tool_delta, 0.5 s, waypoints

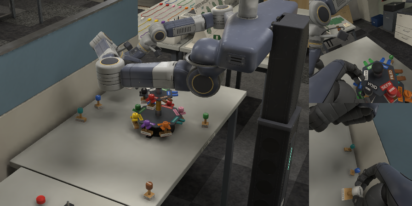R -102 851 1847, -9 97 21, -94 -2 -33, 17, tips 15 31 124, 24 64 125, 6 63 125, -10 43 56, -22 42 51. L -48 799 1666, 33 92 -23, -59 1 -81, 38, tips 15 -20 125, 24 -74 126, 7 -73 125, -10 -40 59, -21 -40 54. Base. Camera 1005, 0 47 88, 100 -1 0

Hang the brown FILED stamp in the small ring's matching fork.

R598465434508502541486t501513496i499493498m500495498r500500500l501499501 L564588536486488536503t500501500i500499499m500498500r500500507l500500505 B500500500
